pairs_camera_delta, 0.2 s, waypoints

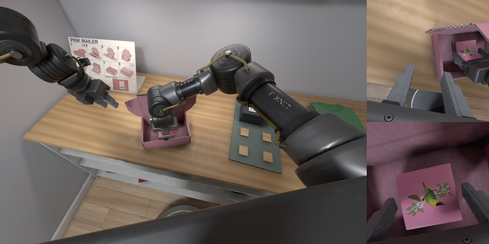R -87 37 723, -6 26 96, 99 -13 10, 93. L -281 -67 547, 21 38 90, 97 4 -25, 39. Head -10 53. Camera 646, 0 -60 -80

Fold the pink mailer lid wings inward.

R: position x=+3 y=-5 z=-36 rotation rx=+0.0 ry=-0.1 rz=+0.0 | L: position x=+0 y=+0 z=+0
